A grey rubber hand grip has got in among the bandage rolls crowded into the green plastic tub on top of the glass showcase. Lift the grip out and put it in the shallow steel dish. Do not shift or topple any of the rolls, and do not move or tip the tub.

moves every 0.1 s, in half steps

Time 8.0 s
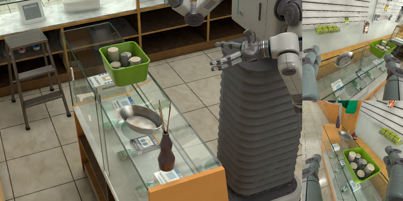C535 R494704742480534408404472510126t500425646i512574647m488574647e550762825 L553704606405522521521499598126t500575645i512426647m488426647e646770628

R502498501 L502498501t500499500i500501500m500501500
L498498506t500494500i500506500m500506500
L490500515499502497500t500488500i500512500m500512500
L477504530498502495500t500489500i500511500m500511500
L462508547495504491500t500491500i500511500m500511500
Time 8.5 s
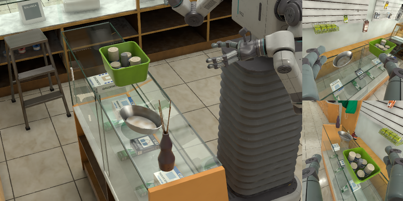C535 R494704742480534408404472510126t500425646i512574647m488574647e550762824 L549705611405524522522499598107t500563646i512438647m488438647e646770627

L447514563494506487500t500493500i500511500m500511500e481490482
L435516575495506485500t500494500i500511500m500511500e471486475
L432516578495506485500t500494500i500511500m500511500e466482473
L432518578493506484500t500494500i500511500m500511500e457478472
R504496501 L431518580493506484500t500493500i500511500m500511500e446476474
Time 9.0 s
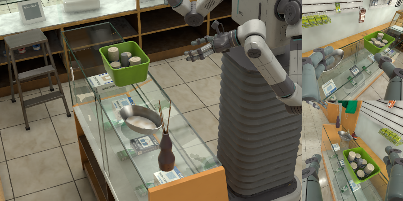C535 R494704742480534408404472510126t500425646i512574647m488574647e550762824 L531710631411539525527501596081t500553646i512455647m488455647e638765620

L431518580493506484500t500492500i500512500m500512500e436476476
L431518580493506484500t500491500i500510500m500510500e425476483
L432516578495506485500t500491500i500505500m500505500e421476494
L431516580495508485500t500491500i500504500m500504500e414478504
L428516581493508484500t500491500i500502500m500502500e410476513
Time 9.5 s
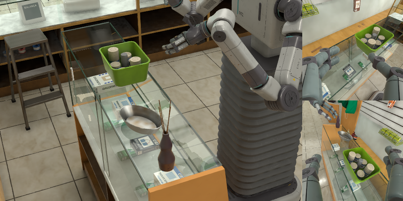C535 R494704742480534408404472510126t500425646i512574647m488574647e550762825 L512716652420553528534502594057t500540646i512466647m488466647e618759617

L432518578493506484500t500498499i500504499m500504499e414476521
L432516578495506485500t500491498i500509498m500509498e415476528
L432520578495506485500t500498500i500501500m500501500e417476535
L432520578493506486500t500492499i500503500m500503500e419474541
L432520578493506486500t500501501i500495501m500495501e424470545
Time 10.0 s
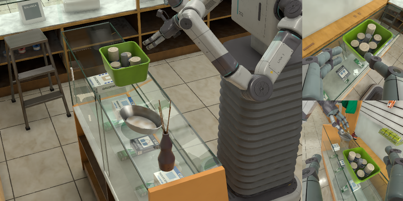C535 R494704743480534408404472510126t500425646i512574647m488574647e550762825 L492723674430565528539502592044t500532645i512471646m488471646e595752626

L434522577495506485500e429468549
L435524575495506485500e431468552
L433526574495506485500t500501500e434466555
L433530574495508485500e439462560
L435534575493508486500e445460562
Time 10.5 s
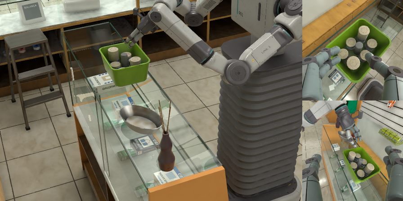C535 R494704743480534408404472510126t500425646i512574647m488574647e550762825 L474731695443577529545501589050t500534646i512467647m488467647e577742640

L443540566494506487500e454466559
L453544552496504490500
L469538533497504492500
L488528514498502495500
L499516504
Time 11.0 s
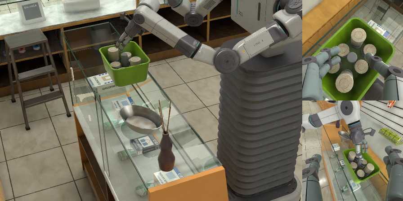C535 R494705743480534408404472510126t500425646i512574647m488574647e550762825 L464742705451583527548500588050t500534646i512467647m488467647e569736651

hold
L503498499
L503498499
hold
hold
hold
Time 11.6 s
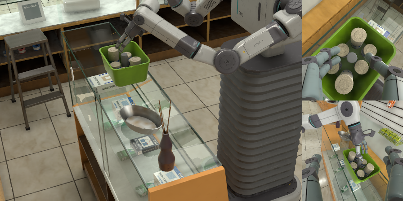C535 R494704743480534408404472510126t500425646i512574647m488574647e550762825 L464742705450583527548500588050t500534646i512467647m488467647e569736651

L506494496
hold
L505494498
hold
hold
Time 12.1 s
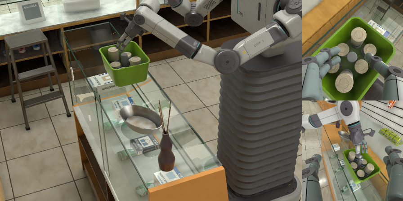C535 R494704743480534408404472510126t500425646i512574647m488574647e550762825 L465742705450582527548500588050t500534646i512467647m488467647e569736651

L503504499
L503514499
L503530499
L502542501e510522506
L502550501e512524507
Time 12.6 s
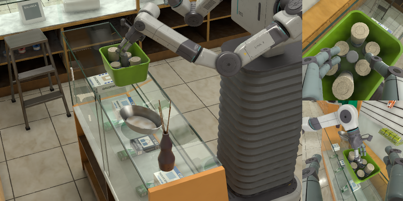C535 R494705743480534408404472510126t500425646i512574647m488574647e550762825 L464750705451583527548500588050t500534646i512467647m488467647e571739651

L503546499e511522504
L503534497
L505522498
L503506499
hold
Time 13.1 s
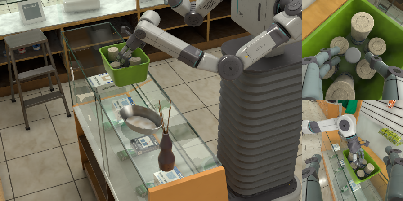C535 R494704743480534408404472510126t500425646i512574647m488574647e550762825 L464757705450582527548500588050t500534646i512467647m488467647e573743651

hold
Lt500497500i500503500m500503500
Lt500491500i500509500m500509500
Lt500488500i500512500m500512500
Lt500487500i500512500m500512500
Lt500494500i500505500m500505500
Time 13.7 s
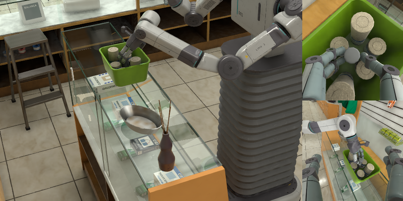C535 R494704743480534408404472510126t500425646i512574647m488574647e550762825 L464757705450582527548500588026t500522646i512479647m488478647e573743651

Lt500495499i500504499m500504499
Lt500493497i500505498m500505498
hold
Lt500493498i500505499m500506499
hold
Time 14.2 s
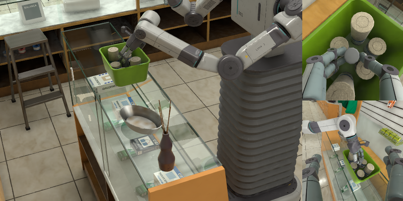C535 R494704743480534408404472510126t500425646i512574647m488574647e550762825 L464757705450582527548500588023t500520645i512480646m488479647e573743651

hold
L504486500m500506498
L503474499
L503458499
L503446499
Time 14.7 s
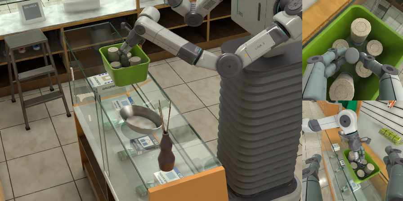C535 R494704743480534408404472510126t500425646i512574647m488574647e550762825 L464751705450582527548500588022t500520645i512481646m488480646e572741651

L504438500
L503436499e482470508
L503430497e481468510
L505420493e479460504
L509420471500498500500e485462490
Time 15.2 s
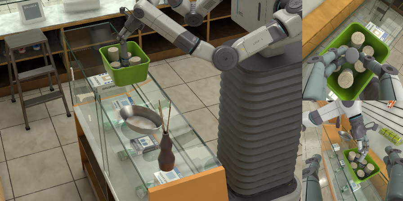C535 R494704743480534408404472510126t500425646i512574647m488574647e550762825 L465733705450582527548500588021t500519645i512481646m488481646e567733651

L514424443500494500500
L520444418500486500500
L524470404500480500500e517488436
L524488398500476500500e525496433
L525494396500474500500e530504443
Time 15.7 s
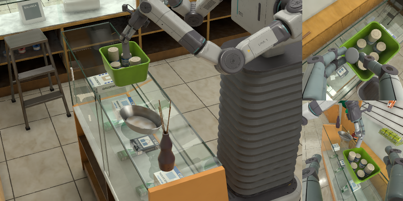C535 R494704743481534408404472510126t500425646i512574647m488574647e550762825 L469723681446582519533500594021t500519645i512481646m488481646e570729638

L526496398500474500500e530508452
L526498398500474500500e530508454
L524498398501476498500
L525498396501476498500e535490441
L525496396500474500500e537486441
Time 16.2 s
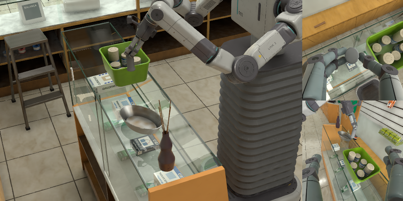C535 R494704743480534408404472510126t500425646i512574647m488574647e550762825 L474723656444583507513500599021t500519645i512481646m488481646e579730624

L524498398500474500500e536494454
L524500398500474500500t500494498i500505499e534498464
L525504400500474500500e532502468
L525512402498474499500e534504470
L522522403498476499500e535508473
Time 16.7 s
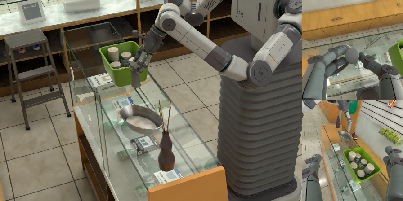C535 R494704743480534408404472510126t500425646i512574647m488574647e550762825 L481726625444583492486500599021t500519645i512481647m488481646e589730613

L520538409500474500500e538514476
L519556421500474500500e537522483
L515562446500478500500e532526491
L511562468500482500500e522526498
L505548487498486499500
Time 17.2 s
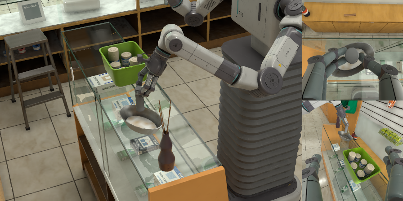C535 R494704742480534408404472510126t500425646i512574647m488574647e550762825 L484742609447583482467500594021t500519645i512481647m488481646e598735609

L503528499497492501500
L502512501499496502500
hold
hold
hold
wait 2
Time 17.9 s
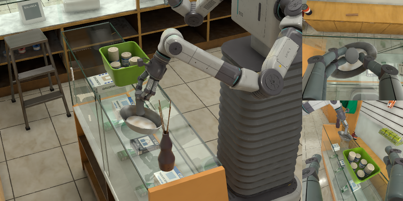C535 R494704743480534408404472510126t500425646i512574647m488574647e550762825 L484744609447582480464500593021t500519645i512481647m488481646e599737609

L501496503
hold
hold
hold
L504504501
L504514501
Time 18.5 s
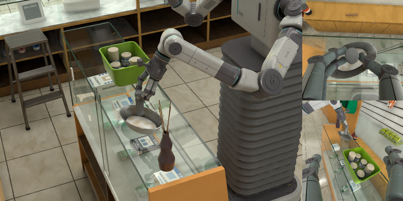C535 R494704743480534408404472510126t500425646i512574647m488574647e550762825 L484745610447582480464500593021t500519645i512481647m488481646e599737609

L503528499
L503540499
L502546501
L502538501
L504526500
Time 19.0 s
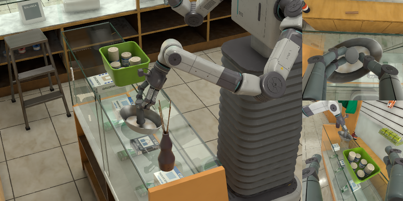C535 R494704743480534408404472510126t500425646i512574647m488574647e550762825 L484756610447583480464500593021t500519645i512481647m488481646e602741609

L504516500
Le497508507
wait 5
Lt500497499i500502499m500502499
Lt500501500i500500501m500500501
Li500499500m500499500
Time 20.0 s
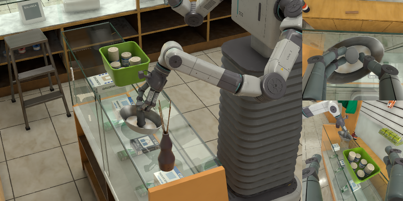C535 R494704743480534408404472510126t500425646i512574647m488574647e550762825 L484757610447582480464500593021t500519645i512481647m488481646e603742610

Lt500502500i500498500m500498500
Lt500502500i500498500m500498500
Lt500503500i500497500m500497500
L502498501t500508500i500491500m500492500
Lt500508500i500491500m500492500
hold
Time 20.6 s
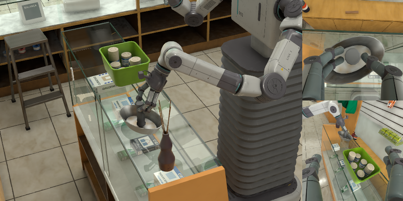C535 R494704743480534408404472510126t500425646i512574647m488574647e550762825 L484758610447582480464500593037t500528645i512473647m488473647e603742610

Lt500503500
hold
hold
L504492501t500505500i500495500m500495500
L510482502t500511500i500490500m500489500
L519464506t500516500i500485500m500485500
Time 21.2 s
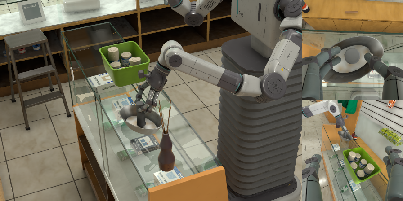C535 R494704743480534408404472510126t500425646i512574647m488574647e550762825 L484756610447582480464500593052t500535645i512466647m488466647e603742610

L530444510t500514500i500486500m500486500
L537426515
L545412516e499478487
L545412516
L541422516e500462478
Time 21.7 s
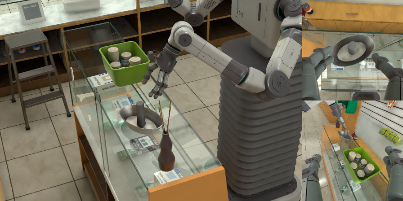C535 R494704743480534408404472510126t500425646i512574647m488574647e550762825 L493739613447582479464500593079t500549645i512453647m488453647e604737606

L532436511e501458477
L521458506
L513476505
hold
hold
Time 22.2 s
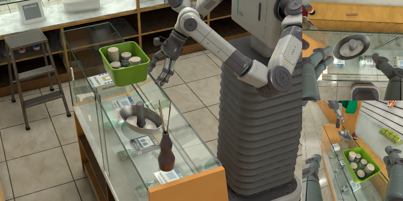C535 R494704743480534408404472510126t500425646i512574647m488574647e550762825 L499727615447582480464500593079t500549645i512452647m488452647e605731602

hold
hold
hold
hold
hold
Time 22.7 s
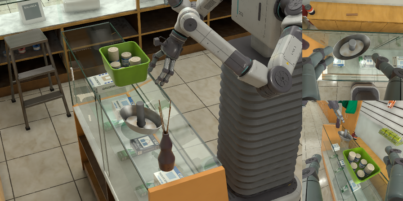C535 R494704743480534408404472510126t500425646i512574647m488574647e550762825 L499728615447582480464500593079t500549645i512452647m488452647e604731602

hold
hold
hold
hold
hold
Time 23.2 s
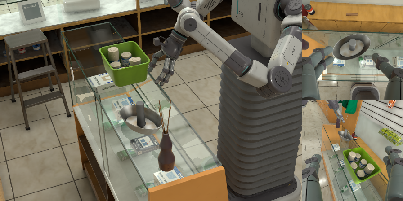C535 R494704743480534408404472510126t500425646i512574647m488574647e550762825 L499728615447582480464500593079t500549645i512452647m488452647e604731602

done
